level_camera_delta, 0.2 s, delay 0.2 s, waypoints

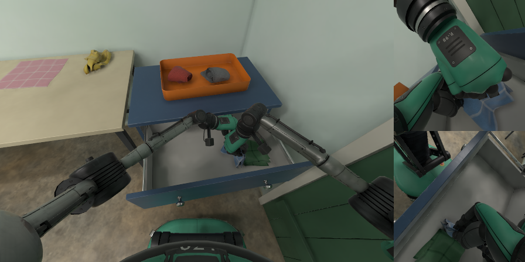R 181 543 278, 49 86 8, -85 50 -16, 0, tips 15 33 124, 21 48 125, 3 48 126, -12 47 122, -28 49 109. L 166 545 365, 36 93 7, -91 37 -17, 0, tips 12 -41 122, 22 -51 126, 3 -51 128, -13 -47 122, -28 -49 109. Base. Head 0 45. Camera 1254, 0 81 58, 100 0 0

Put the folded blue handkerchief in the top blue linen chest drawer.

R480515495500500501500t507545475i497476487m503486492r500500500l500501500 L475515495499500504500t509465478i496528484m503517490l500499500 B500500500
